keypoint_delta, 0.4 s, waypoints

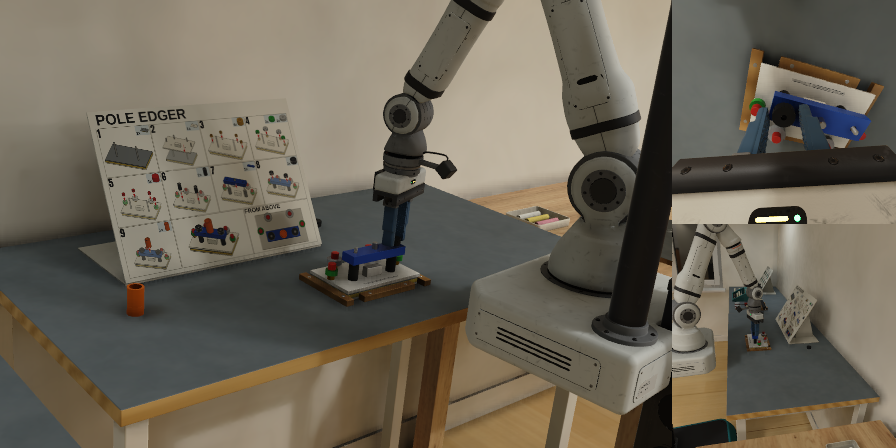R 148 526 1488, 0 100 0, -51 0 -86, 33. Base. Camera 614, 3 33 95, 100 -8 0

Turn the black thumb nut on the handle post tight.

R499500500457501505546501496 B500500500
